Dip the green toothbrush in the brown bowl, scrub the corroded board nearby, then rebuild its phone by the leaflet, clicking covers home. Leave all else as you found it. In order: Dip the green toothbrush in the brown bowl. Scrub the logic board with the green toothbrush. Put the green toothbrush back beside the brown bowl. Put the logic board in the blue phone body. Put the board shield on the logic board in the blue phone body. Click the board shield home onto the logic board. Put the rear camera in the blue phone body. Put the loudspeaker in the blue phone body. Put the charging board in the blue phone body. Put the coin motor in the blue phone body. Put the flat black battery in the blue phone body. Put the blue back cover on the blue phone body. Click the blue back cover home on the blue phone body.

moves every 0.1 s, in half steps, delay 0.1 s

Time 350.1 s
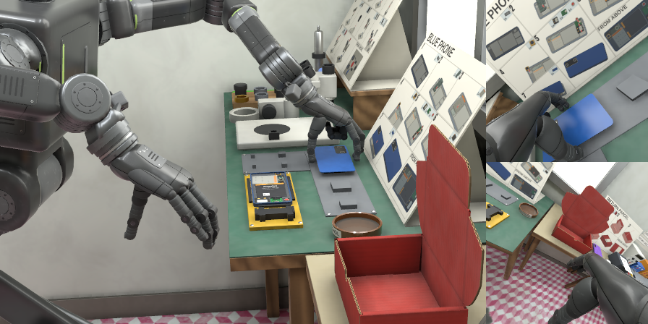C520 R467617488500600500599500485096t515488623i521606624m504606625r487607622l472604602e372545466 L541642628503600500400503500080t515501624i524406626m507406625r490460566l479461559e481565694

L500498502
hold
hold
Lt500495500i500504500m500505500
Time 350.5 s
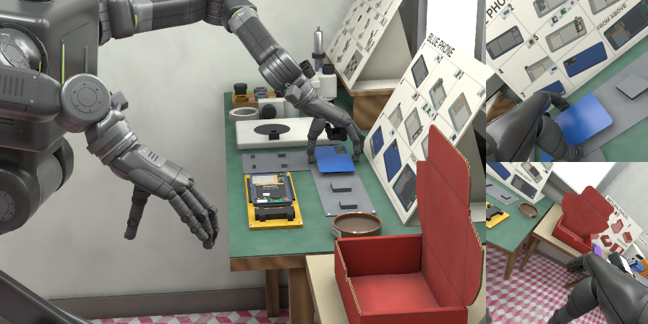C520 R467617488500600500599500485096t515488623i521606624m504606625r487607622l472604602e372545466 L541642628503600500400503500080t515501624i524406626m507406625r490460566l479461559e481565694

hold
Lt500495500i500504500m500505500
Lt500495500i500504500m500505500
Lt500501500i500504500m499500500
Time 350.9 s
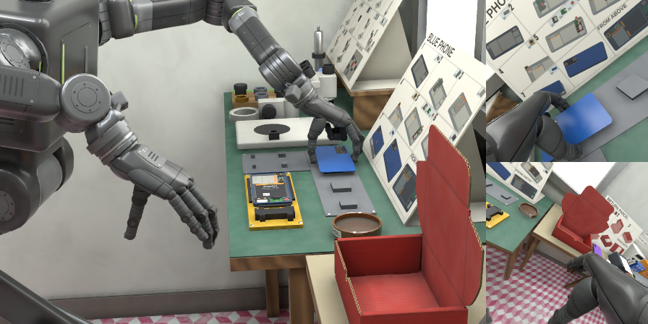C520 R467617488500600500599500485096t515488623i521606624m504606625r487607622l472604602e372545466 L541642628503600500400503500072t515497624i524410626m507410625r490460566l479461559e481565694

Lt500498500i499500500m500501500
Lt500493500i500501500m500502499r500500499l500500499
Lt500488500i500502500m500504499r500500497l500500497
Lt500490500i500503500l501500497
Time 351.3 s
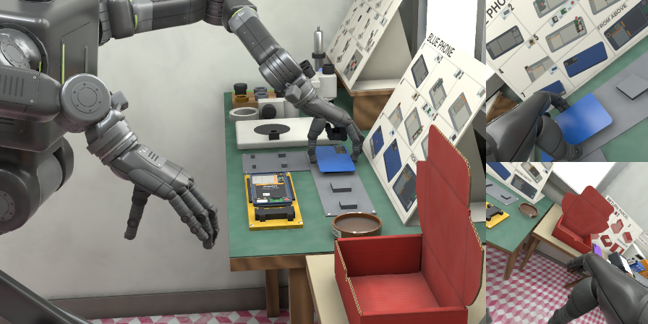C520 R467617488500600500599500485096t515488623i521606624m504606625r487607622l472604602e372545466 L541642628503600500400503500071t515497624i523410625m506411625r490460566l479461559e481565694

Lt500490500i500505500m500506500r500500497
Lr500500497l501499498
Ll501499498
Lr500500497l500500498
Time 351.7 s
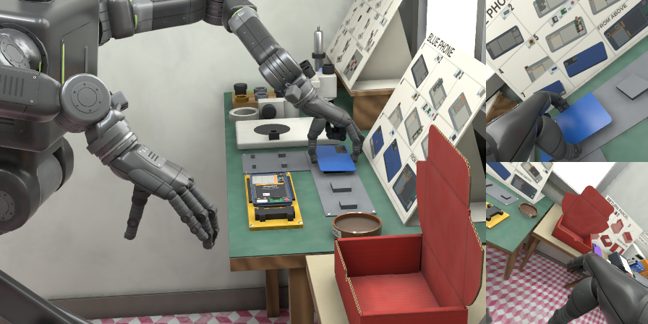C520 R467617488500600500599500485096t515488623i521606624m504606625r487607622l472604602e372545466 L541642628503600500400503500069t515495624i524411625m507411625r490460562l479461556e481565694

Lt501491500r500499497l500500498
L498488502
L496478499
L486460486r500499498l500499498
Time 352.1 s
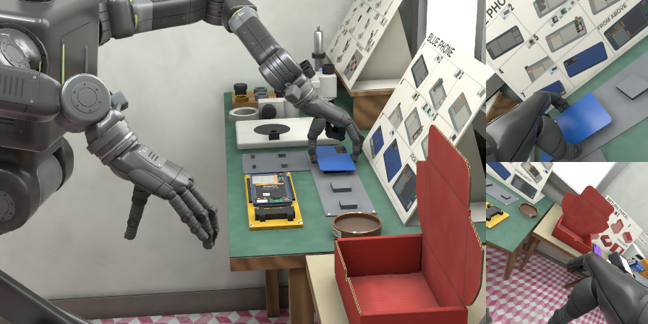C520 R467617488500600500599500485096t515488623i521606624m504606625r487607622l472604602e372545466 L541642628502600500400502500069t515495624i524411625m507411625r490459559l479460553e481565694

L469454469e504472488
L448460447
L432476432502498500500r500499499l500499499
L425492425
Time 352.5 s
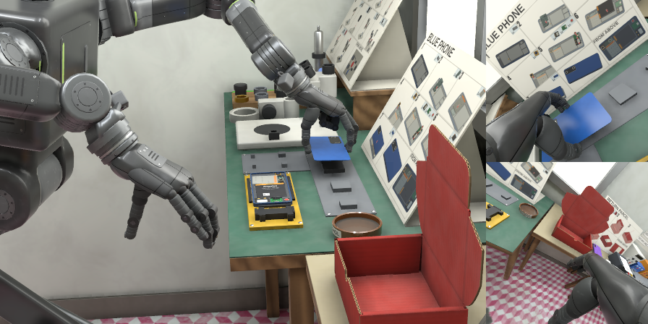C520 R467617488500600500599500485096t515488623i521606624m504606625r487607622l472604602e372545466 L536634622503600499400503500069t515495624i524411625m507411625r490459557l478459551e482561693

L424496421500498500500e528498440
L424500421500498502500e529498432
L422500421500498502500e529500424
L421502423500496502500e527508421
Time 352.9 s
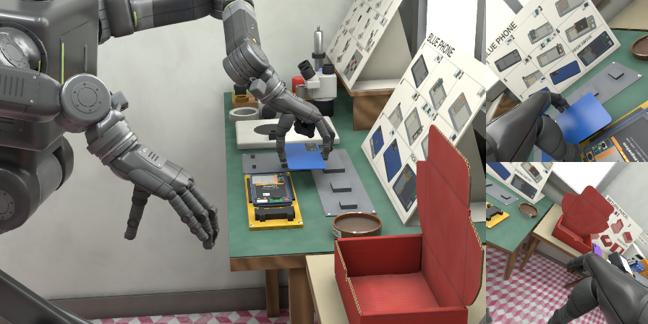C520 R467617488500600500599500485096t515488623i521606624m504606625r487607622l472604602e372545466 L521633607503600500400503498069t515495624i524411625m507411625r490458556l478459551e487561682

L427506427e522512416
L439520440500498500500e518520428
L458530459e511524443
L477528478
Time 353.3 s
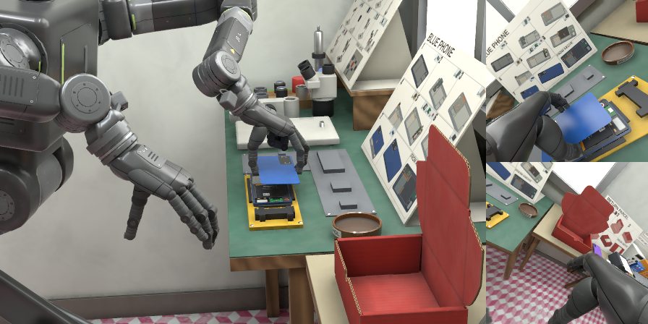C520 R467617488500600500599500485096t515488623i521606624m504606625r487607622l472604602e372545466 L508635593502600500400502496069t515495624i524411625m507411625r490458556l478459551e491563667

L491516494
hold
L498502502
hold
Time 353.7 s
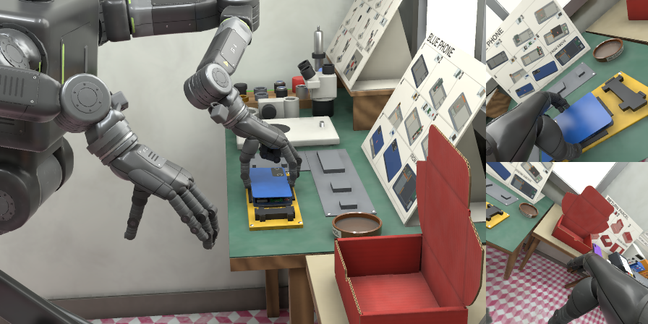C520 R467617488500600500599500485096t515488623i521606624m504606625r487607622l472604602e372545466 L505639590502600500400502496069t515495624i524411625m507411625r490458556l478459551e492566663

hold
hold
hold
hold
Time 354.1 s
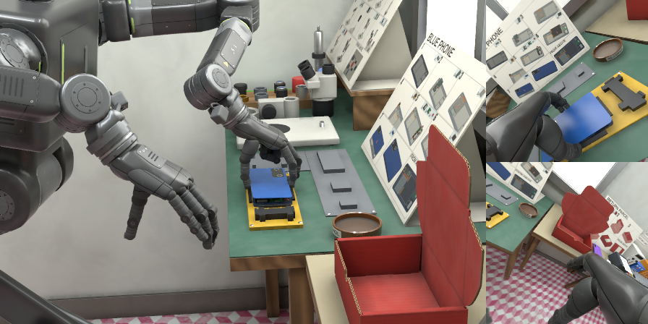C520 R467617488500600500599500485096t515488623i521606624m504606625r487607622l472604602e372545466 L505639590502600500400502496069t515495624i524411625m507411625r490458556l478459551e492566663

L501500504500502500500
L501502504500504500500
hold
hold
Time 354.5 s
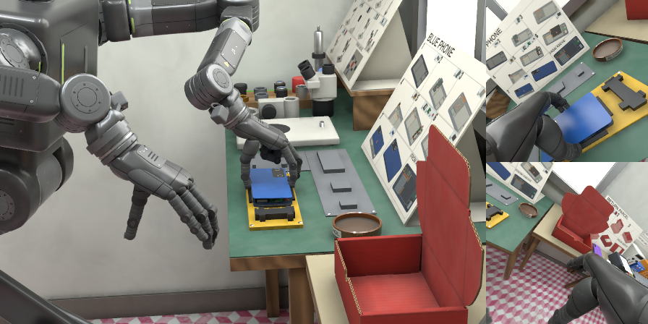C520 R467617488500600500599500485096t515488623i521606624m504606625r487607622l472604602e372545466 L505640590502600500400502497069t515495624i524411625m507411625r490458556l478459551e492566663

hold
hold
hold
hold
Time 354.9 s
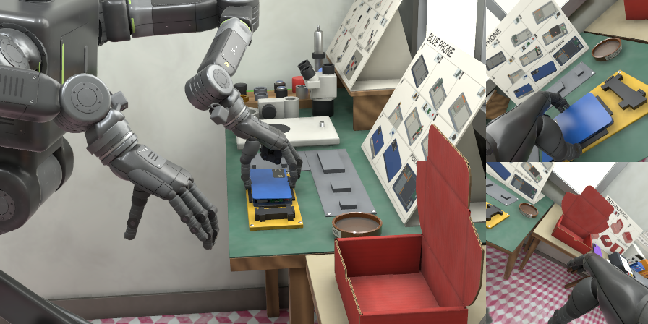C520 R467617488500600500599500485096t515488623i521606624m504606625r487607622l472604602e372545466 L505640590502600500400502498069t515495624i524411625m507411625r490458556l478459551e492566663

L500498500
hold
hold
hold
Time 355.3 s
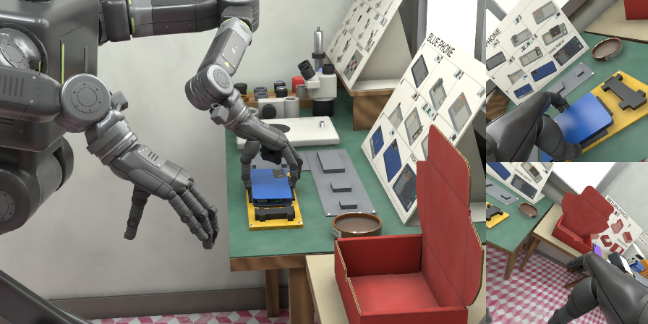C520 R467617488500600500599500485096t515488623i521606624m504606625r487607622l472604602e372545466 L505640590502600500400502498069t515495624i524411625m507411625r490458556l478459551e492566663

hold
hold
hold
hold
